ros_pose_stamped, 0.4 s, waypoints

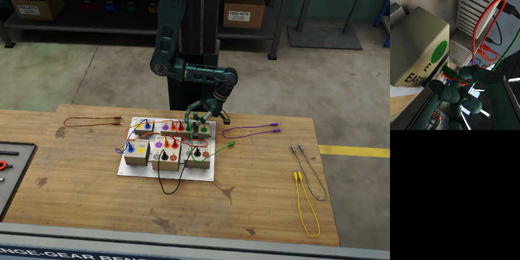R 216 35 914, 65 -68 -34, 20 -28 94, 25, tips 0 30 106, 14 8 150, -14 8 150. Base. Camera 1019 159 1866, -63 -8 -77, -13 99 0
pose: {position: {x: 0.2156, y: 0.0347, z: 0.9140}, orientation: {x: 0.766, y: 0.288, z: 0.226, w: 0.529}}
gripper: {position: 0.0250}
thumb: {thumb_x: 0.0000, thumb_y: 0.0296, thumb_z: 0.1060}
index: {index_x: 0.0141, index_y: 0.0081, index_z: 0.1502}
middle: {middle_x: -0.0143, middle_y: 0.0082, middle_z: 0.1499}
base: {forward: 0.0000, left: 0.0000, turn_left: 0.000}

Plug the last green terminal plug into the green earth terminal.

pose: {position: {x: 0.2152, y: 0.0353, z: 0.9130}, orientation: {x: 0.766, y: 0.289, z: 0.224, w: 0.528}}
gripper: {position: 0.0244}
thumb: {thumb_x: 0.0000, thumb_y: 0.0295, thumb_z: 0.1052}
index: {index_x: 0.0139, index_y: 0.0076, index_z: 0.1521}
middle: {middle_x: -0.0139, middle_y: 0.0081, middle_z: 0.1522}
base: {forward: 0.0004, left: 0.0000, turn_left: 0.000}
